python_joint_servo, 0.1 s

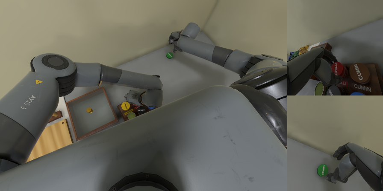R joints 14 59 -37 84 32 -39 47, 587 -444 102, -1 0 -100, 98 -21 -1, 59, tips 17 9 124, 27 84 125, 6 84 125, -13 40 66. L joints 75 -2 -108 81 -126 92 -27, 336 -70 74, 2 1 -100, -74 -67 -2, 43, tips 16 -17 124, 26 -77 125, 6 -75 124, -14 -43 56. Torso joints 880. Base. Head -23 69. Camera 102 -22 749, 33 -14 -93, -39 -92 0
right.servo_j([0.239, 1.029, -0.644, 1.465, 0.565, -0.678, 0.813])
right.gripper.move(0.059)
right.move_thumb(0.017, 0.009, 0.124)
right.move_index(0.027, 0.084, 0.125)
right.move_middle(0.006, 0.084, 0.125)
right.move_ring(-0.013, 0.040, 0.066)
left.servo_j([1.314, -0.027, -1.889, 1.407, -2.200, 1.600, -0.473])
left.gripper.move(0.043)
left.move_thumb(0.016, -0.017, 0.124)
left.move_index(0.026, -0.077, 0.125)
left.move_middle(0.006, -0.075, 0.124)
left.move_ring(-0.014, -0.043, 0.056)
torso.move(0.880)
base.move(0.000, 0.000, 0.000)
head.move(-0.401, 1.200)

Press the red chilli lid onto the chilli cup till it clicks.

right.servo_j([0.240, 1.031, -0.644, 1.468, 0.566, -0.680, 0.813])
left.servo_j([1.277, -0.023, -1.878, 1.394, -2.239, 1.610, -0.488])
left.gripper.move(0.028)
left.move_thumb(0.019, -0.043, 0.118)
left.move_index(0.025, -0.062, 0.122)
left.move_middle(0.006, -0.063, 0.120)
left.move_ring(-0.013, -0.042, 0.056)
torso.move(0.879)
